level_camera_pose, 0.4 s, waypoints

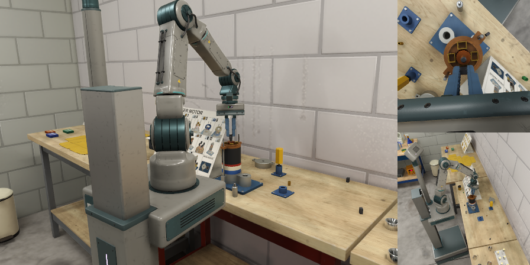R 121 296 1248, 0 98 -18, -100 0 2, 12. Base. Camera 500, -1 22 97, 100 3 0
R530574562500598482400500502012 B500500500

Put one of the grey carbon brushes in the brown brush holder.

R530577562500598482400500502000
